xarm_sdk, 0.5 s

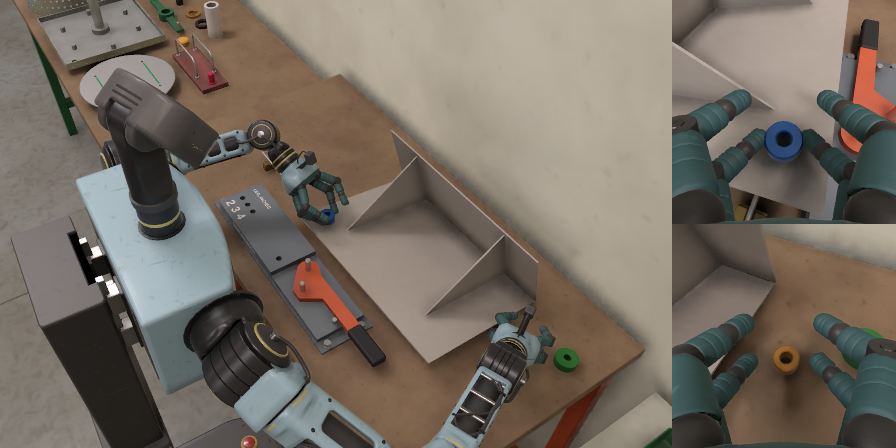R 629 -261 62, 74 38 -56, 46 -89 0, 45, tips 19 -30 131, 19 31 131, -19 30 131, -19 -31 131. L 436 171 118, 30 -79 -53, -94 -35 0, 50, tips 19 33 131, 19 -33 131, -19 -22 131, -19 22 131. Base. Camera -56 -689 1145, 35 59 -73, 86 -51 0
right.set_servo_cartesian([629.3, -261.3, 62.5, 179.7, -56.2, 27.9])
right.set_gripper_position(340)
right.move_thumb(18.6, -30.3, 131.3)
right.move_index(18.6, 30.5, 131.1)
right.move_middle(-18.6, 30.4, 130.9)
right.move_ring(-18.6, -30.7, 131.0)
left.set_servo_cartesian([436.2, 170.9, 117.7, -179.7, -57.8, -69.7])
left.set_gripper_position(377)
left.move_thumb(18.6, 33.0, 131.3)
left.move_index(18.6, -32.8, 130.8)
left.move_middle(-18.6, -21.7, 130.6)
left.move_ring(-18.6, 21.6, 130.6)
base.move(0.0, 0.0, 0.0)

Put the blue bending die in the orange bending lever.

right.set_servo_cartesian([629.4, -261.6, 62.4, 179.9, -56.1, 27.7])
right.set_gripper_position(344)
right.move_thumb(18.6, -30.6, 131.3)
right.move_index(18.6, 30.8, 131.2)
right.move_middle(-18.6, 30.7, 130.9)
right.move_ring(-18.6, -31.1, 131.1)
left.set_servo_cartesian([349.7, 106.4, 106.3, -180.2, -58.0, -84.1])
left.set_gripper_position(379)
left.move_thumb(18.6, 33.2, 131.3)
left.move_index(18.6, -33.1, 130.8)
left.move_middle(-18.6, -3.1, 123.7)
left.move_ring(-18.6, 3.1, 123.7)
base.move(0.1, -0.1, 0.0)
